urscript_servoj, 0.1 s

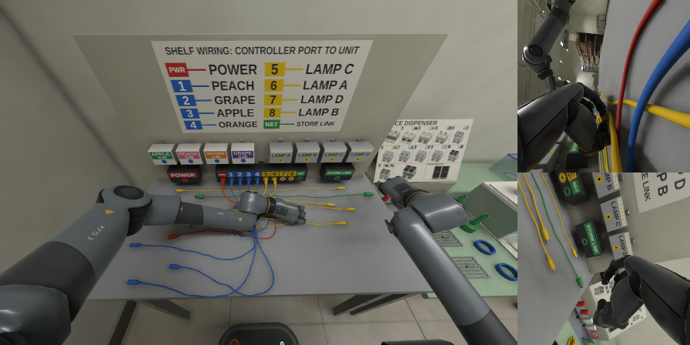R joints -21 42 8 129 9 -57 0, 480 -465 142, 26 -53 -81, 96 22 17, 16, tips 17 24 107, 26 68 109, 6 44 75, -13 41 67. L joints 65 29 -103 83 33 17 -19, 513 -170 7, 49 -58 -65, 60 77 -23, 1, tips 17 -33 107, 25 -56 109, 6 -44 73, -13 -40 65. Torso joints 697. Base. Camera 131 -2 616, 71 -2 -70, -3 -100 0
servoj([-0.3695, 0.7264, 0.1315, 2.2595, 0.1569, -1.0033, -0.0067]) # right
rq_move(214) # right
set_thumb([0.017, 0.024, 0.107]) # right
set_index([0.026, 0.068, 0.109]) # right
set_middle([0.006, 0.044, 0.075]) # right
set_ring([-0.013, 0.041, 0.067]) # right
servoj([1.1405, 0.4975, -1.7977, 1.4497, 0.5712, 0.2963, -0.3291]) # left
rq_move(253) # left
set_thumb([0.017, -0.033, 0.107]) # left
set_index([0.025, -0.056, 0.109]) # left
set_middle([0.006, -0.044, 0.073]) # left
set_ring([-0.013, -0.040, 0.065]) # left
set_torso([0.697])
set_base([0.000, 0.000, 0.0000])

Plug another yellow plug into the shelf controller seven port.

servoj([-0.3682, 0.7267, 0.1311, 2.2586, 0.1573, -1.0039, -0.0066]) # right
rq_move(213) # right
set_thumb([0.017, 0.023, 0.108]) # right
servoj([1.1446, 0.5006, -1.7986, 1.4531, 0.5715, 0.2929, -0.3256]) # left
rq_move(255) # left
set_thumb([0.020, -0.052, 0.097]) # left
set_index([0.023, -0.037, 0.095]) # left
set_middle([0.006, -0.044, 0.070]) # left
set_ring([-0.013, -0.040, 0.062]) # left
set_base([0.000, 0.000, 0.0004])
